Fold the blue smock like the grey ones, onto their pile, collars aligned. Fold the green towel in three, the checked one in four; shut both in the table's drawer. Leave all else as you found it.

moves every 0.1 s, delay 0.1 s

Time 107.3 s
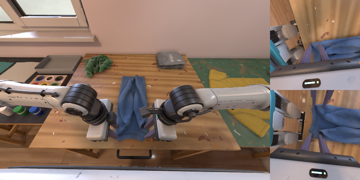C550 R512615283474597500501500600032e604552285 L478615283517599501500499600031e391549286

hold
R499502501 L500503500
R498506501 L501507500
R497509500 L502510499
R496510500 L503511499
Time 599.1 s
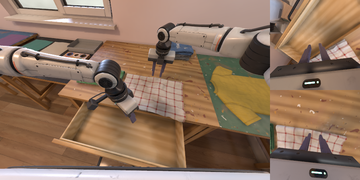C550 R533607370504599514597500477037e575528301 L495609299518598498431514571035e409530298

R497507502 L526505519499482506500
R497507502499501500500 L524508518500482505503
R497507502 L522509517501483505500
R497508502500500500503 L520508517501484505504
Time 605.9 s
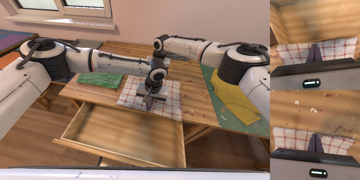C550 R531619372502599510597501475003e567537302 L517620316500600500403500524002e444535304

R500495500501500500500 L500493500
R500490499502500499500 L500489500501500500500
R500486500502499499500 L500487500
R500486500 L501486500501500500500
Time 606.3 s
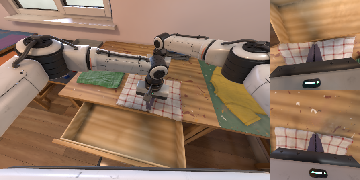C550 R531615372503599513597500476003e570535302 L517615315501600501403500524002e444533304

R499487500501500500500 L501486500501500500500
R500488500502500500500 L500488500
R500490500 L500491500501500501500
R500493500501500499500 L500493500
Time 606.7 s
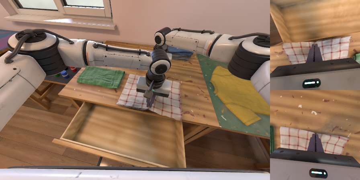C550 R531611372503599514597501476003e571532301 L517611315501600502403500524002e443531304

hold
hold
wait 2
R500500500 L500500500
L500501500500500500510
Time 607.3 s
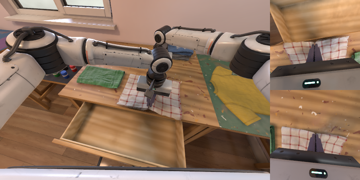C551 R531609372504599515597500476003e572531301 L517609315500600503403499524002e444529304

R500501500 L500502501499500500507
L500502501498500500523
L501502501
R500501500 L501502501499500500531
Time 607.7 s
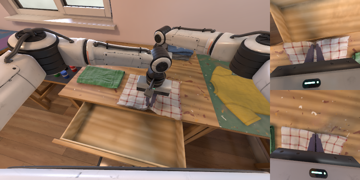C551 R531610372504599515597500476003e572531301 L517610316500600501403500524008e444530304

L500502501
L500501501499500500540
L500501501500500500532
L500501501500500500526
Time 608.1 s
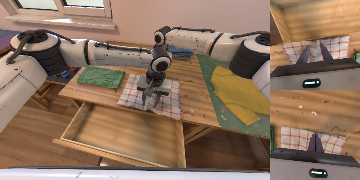C551 R531610372504599515597500476003e572531301 L517611316500600500403500524056e444531304

L500502501
R500501500 L500504501500500500503
R500502500 L501508500
R500503500499500501500 L501511500
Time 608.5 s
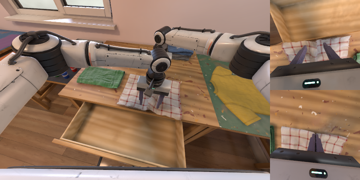C550 R531610372504599515597500476003e572531301 L517612317500600500403500524076e444532304

R500504500 L500513500
R500504500499501500500 L499512500
R500503500 L500510500
L500507500
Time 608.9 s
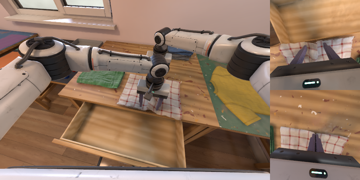C551 R531612372503599514597500476003e571533301 L517617316500600500403500524076e445534304

hold
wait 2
L500501501
L500504501
L500507500
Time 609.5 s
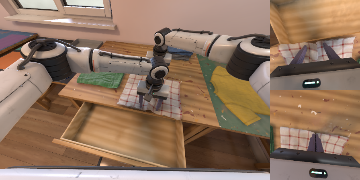C550 R531612372503599514597500476003e571533302 L517618317500600500403500524076e445536304

L500507500
L500507500
R500501501 L500506500
L500505500
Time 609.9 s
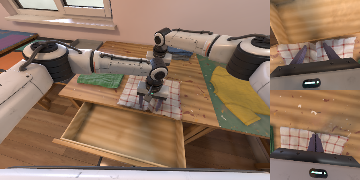C550 R531612372503599514597500476003e571533302 L517620317500600500403500524076e445537304

L500504500
L500504500500500499494
L500503500
L500503500500500500500
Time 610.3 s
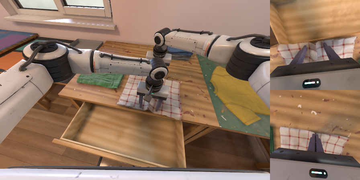C550 R531612372503599514597500476003e571533302 L517620317500600500403500524076e445537304

hold
hold
L500504499
L500504499500500500494
